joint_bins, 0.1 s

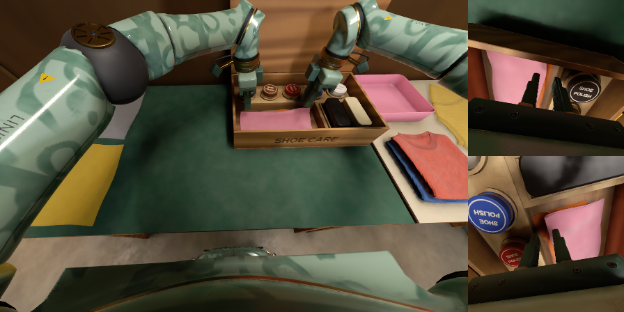R joints 105 42 -92 76 -116 101 -86, 623 -270 832, -1 11 -99, -100 2 1, 23. L joints 110 -11 -107 41 -97 93 -70, 623 -68 831, -1 -10 -100, 100 -2 -1, 23. Torso joints 184. Base. Head -3 60. Camera 206 -3 1198, 50 -2 -87, -5 -100 0

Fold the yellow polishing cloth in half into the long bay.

133 131 128 135 128 133 130 63 134 134 130 143 128 129 135 63 128 128 128 128 128 128
